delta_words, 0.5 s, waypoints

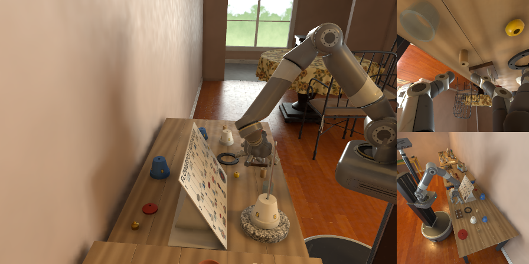R 296 672 1110, 39 81 45, -75 0 66, 36, tips 0 -31 176, 30 125 157, 0 28 178, -30 125 157. Base. Camera 759, 0 43 90, 100 -1 0

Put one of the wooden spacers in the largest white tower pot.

R down 49 tipaway 0 open 1t500500499i500500500m500500500r500500500 B500500500
